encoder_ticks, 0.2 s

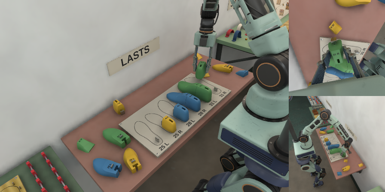R joints 13 41 -25 103 29 54 12, 426 -209 87, -8 21 -98, -92 -39 0, 48. Torso joints 376. Base. Camera -107 616 724, 60 -48 -64, -68 -73 -10
2200,2518,1763,3216,2381,2661,2183,48,376,0,0,2048

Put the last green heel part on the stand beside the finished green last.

2197,2494,1787,3246,2302,2649,2043,34,376,0,0,2048
